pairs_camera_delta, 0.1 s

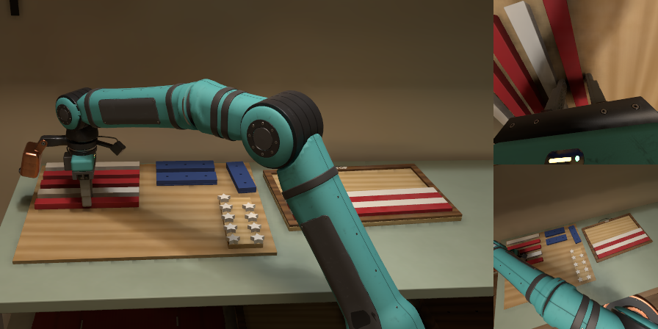R -380 77 1642, -2 90 43, 13 43 -89, 37. Camera 823, 5 -90 -43

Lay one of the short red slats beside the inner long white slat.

position x=+0 y=+3 z=+1
